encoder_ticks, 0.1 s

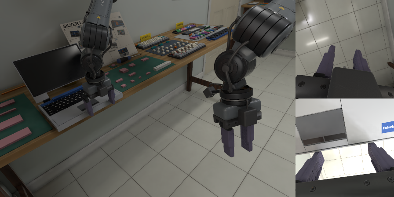R joints 82 3 -126 40 -65 18 58, 610 -172 21, -3 -11 -99, -97 26 0, 93. L joints 65 30 -66 53 -75 -39 149, 648 339 71, 21 23 -95, 72 -69 0, 41. Torso joints 455. Base. Camera 1021 331 446, -69 -46 -55, -51 86 -8
2977,2086,612,2499,1311,2252,2709,93,2786,2386,1292,2653,1199,1601,3742,41,455,0,0,2048

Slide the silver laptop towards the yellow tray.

2987,2124,613,2542,1299,2228,2709,93,2786,2386,1292,2653,1199,1601,3742,41,455,0,0,2048
